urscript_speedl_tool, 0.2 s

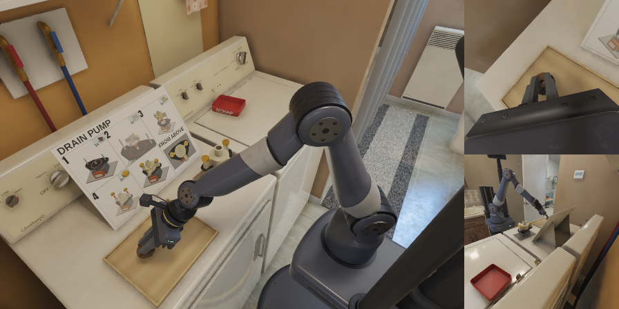R -239 682 366, -67 71 -22, -31 0 95, 16. Camera 757, 0 69 73, 100 0 0

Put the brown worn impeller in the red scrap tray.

speedl(in_tool([-0.028, 0.208, -0.171, -0.28, 0.02, 0.29]), a=5)
rq_move(255)
